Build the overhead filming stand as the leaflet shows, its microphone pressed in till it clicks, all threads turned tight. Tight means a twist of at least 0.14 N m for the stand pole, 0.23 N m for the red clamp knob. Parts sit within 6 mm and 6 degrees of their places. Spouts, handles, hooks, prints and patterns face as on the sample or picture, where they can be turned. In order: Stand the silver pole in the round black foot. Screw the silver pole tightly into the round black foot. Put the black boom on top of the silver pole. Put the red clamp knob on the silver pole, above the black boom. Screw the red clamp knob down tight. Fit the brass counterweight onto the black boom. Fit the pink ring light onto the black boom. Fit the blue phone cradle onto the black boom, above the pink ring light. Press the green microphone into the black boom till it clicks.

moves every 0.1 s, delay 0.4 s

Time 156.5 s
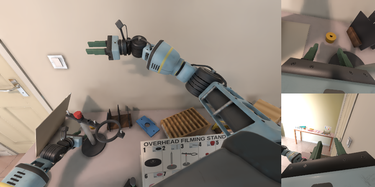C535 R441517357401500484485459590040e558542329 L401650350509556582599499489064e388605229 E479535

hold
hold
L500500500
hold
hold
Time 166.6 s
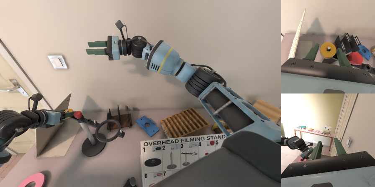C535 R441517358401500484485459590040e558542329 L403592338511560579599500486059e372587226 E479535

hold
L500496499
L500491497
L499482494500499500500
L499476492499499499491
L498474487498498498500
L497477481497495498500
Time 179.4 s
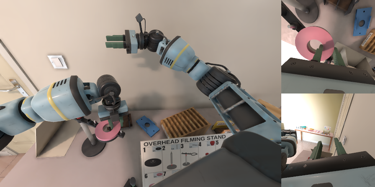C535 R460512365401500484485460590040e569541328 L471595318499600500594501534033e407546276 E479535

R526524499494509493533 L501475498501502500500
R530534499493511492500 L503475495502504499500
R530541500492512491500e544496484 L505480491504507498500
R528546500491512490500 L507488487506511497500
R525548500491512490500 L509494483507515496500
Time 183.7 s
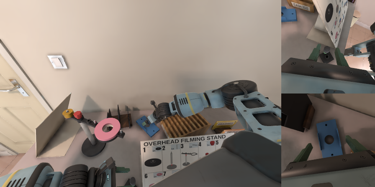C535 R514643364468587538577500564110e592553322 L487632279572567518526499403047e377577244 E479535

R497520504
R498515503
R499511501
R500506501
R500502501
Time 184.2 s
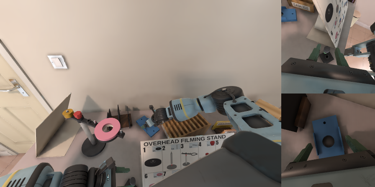C535 R512656366468587538577500564110e586561324 L487632279572567518526499403047e377577244 E479535

hold
hold
hold
R500500500500500500460
R500500500500500500460
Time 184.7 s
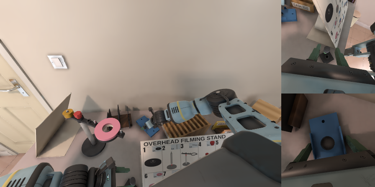C535 R512660367468587538577500564110e585563324 L487632279572567518526499403047e377577244 E479535

R500500500500500500460
R500500500500500500460
R500500500500500500490
R500500500500500500490
R500500500500500500490
hold
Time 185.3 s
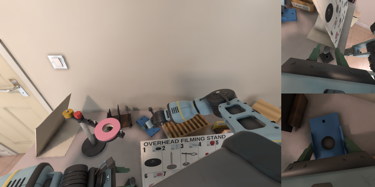C535 R511660367468587538577500564093e585563324 L487632279572567518526499403047e377577244 E479535

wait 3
R500497500 L501504500
R500492500 L503509500
R499482499 L505516500
R498472498e507481501 L506522501
R497462496e508475500 L507523501
R495456492e510473499 L507522501
R492450489e510472497 L506517501501500500500
R490450486e508474497 L504514500
R489445486e507472496 L502507501
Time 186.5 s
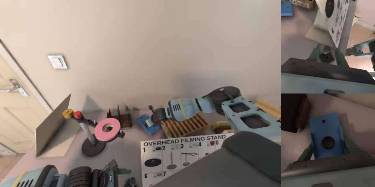C535 R511650367468587538577500564093e588556324 L489640279572567518525499403047e380583244 E479535

R489448484e505473497 L502506500
R489448485500499500500e504474496
R489448485499498500500e503474495
R489446485500496500500e502474494
R488448484500494500500e502475494
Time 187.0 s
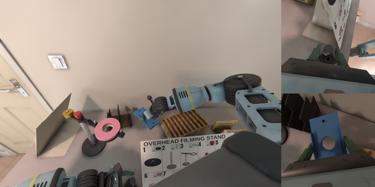C535 R507624360468587539577500564093e592541322 L491647279572567519525500403047e383587244 E479535

R488450483500492500500e501477494
R486452481500491500500e501477494
R482462475499489500500
R478473469499488500500
R473485462500487500500
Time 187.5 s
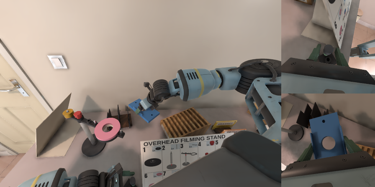C535 R501598353466587537573500568093e594531320 L492647280572567519526500403047e383587244 E479535

R470494457500487500500
R467499454500487500500e472490507
R467500454499488501500e469489506
R470500456499489501500e469491505
R474501461500490500500e470492504
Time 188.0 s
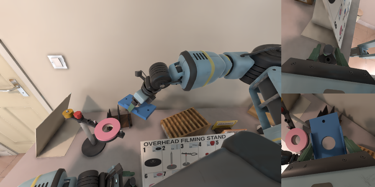C535 R489580335459587528556500583093e587520319 L492647279572567519526500403047e383587244 E479535

R481500472500492500500 L500500500
R488500483500495500500
R495500492
hold
hold
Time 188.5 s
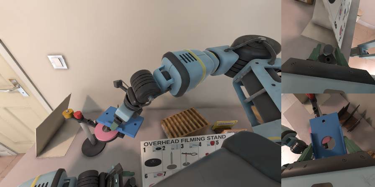C535 R475580314454587519539500592093e574516322 L492647279572567519526500403047e383587244 E479535

R500500500
hold
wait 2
R496501502
R491503504
R485505507500500501500
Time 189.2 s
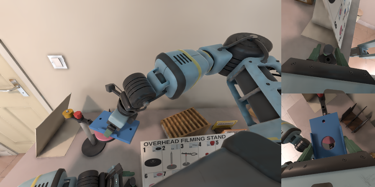C535 R472580310453587517535500594093e570515322 L492647279572567519526500403047e383587244 E479535

R480507509
R480508510499500501500
R482508509
R488507507500500501500
R493505503
hold
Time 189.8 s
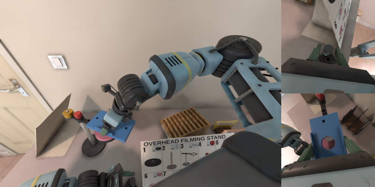C535 R464583313453587517535501594093e563518324 L492647279572567519526500403047e383587244 E479535

R500501500
hold
hold
hold
R500501500
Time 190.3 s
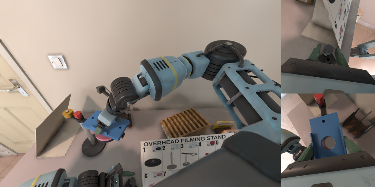C535 R460585315452586517535501594093e559520325 L492647279572567519526500403047e383587244 E479535

R500502500
R500504500
R500505500
R500505500
R500505500e499499500
R500505500
R500505500
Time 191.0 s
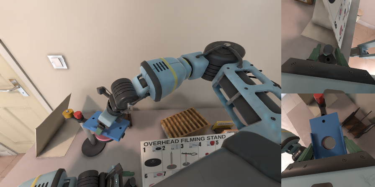C535 R460587315452586517535501594093e559521325 L492647279572567519526500403047e383587244 E479535

R500505500
R500505500
R500503500
hold
hold
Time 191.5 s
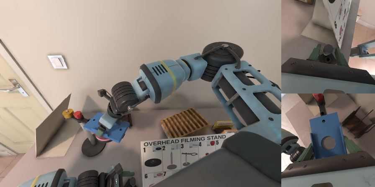C535 R460590315452586517535501594093e559522325 L492647279572567519526500403047e383587244 E479535

R500501500500500500512 L500500500500500500460
R500500500 L500500500500500500460
L500500500500500500461
hold
hold
hold
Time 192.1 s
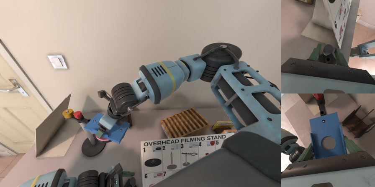C535 R460590315453587516535501594101e558522325 L492647279572567519526500403032e383587244 E479535

hold
R500496500 L500498500
R501491499 L500496500
R503482499 L499490501500499500500
R506476499 L498485501500498500500
R510472500501500501500 L491478504501496499500e490489494
R516474503501499503500 L483473507502494498500
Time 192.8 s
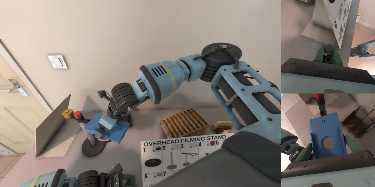C535 R460589315452586516535501594105e559521325 L492647279572567519526500403025e383587244 E479535

R526480508502498506500e540498494 L473470511503490497500
R535487512502498507500e552506493 L465470514504486496500
R541491515503498509500e561515490 L459469516505484495500
R544494517504497511500e566522484 L457469517505483495500
R547497518504497511500e568526477 L456471517504483495500
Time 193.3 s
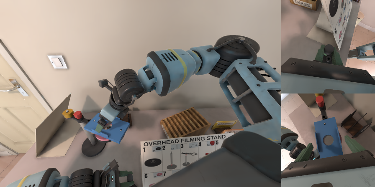C535 R464577315450585517534501594105e566517323 L488638281572565524531501405025e378583241 E479535

R547495518504497511500 L456468518504483496500
R547496517503497510500 L458468518502484497500
R546496517503498510500 L459468518499485498500
R542495517504498510500 L459466519497485498500
R536496515504498508500 L461465518496485499500
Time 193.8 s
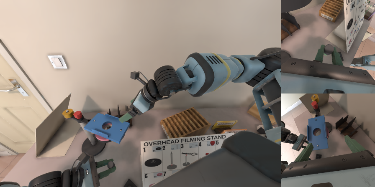C535 R489572324434573519529501596105e606528312 L464619290565556551560504420025e365575217 E479535

R526497511502499506500 L461465518495485500500e493475492
R516499506501499504500 L463466518495485500500e494476495
R507500503 L467467517496485500500
L473469515496485500500
R500500500 L482472513495484502500
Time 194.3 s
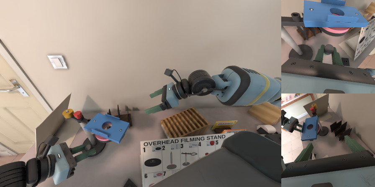C535 R511570333422559520525500597105e627542294 L442601300550557566580500440025e360563209 E479535

L491474510496483503500
L497477508497483503500
L499481506497485503500
L500486504498490502500
L500491503499494501500
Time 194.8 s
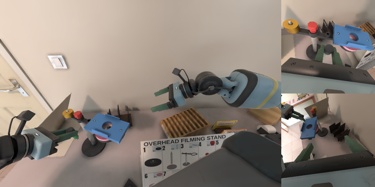C535 R514570333420557519524500597105e629543292 L428584307529563572594497465025e360556213 E479535

L500496501499497501500
hold
hold
hold
hold
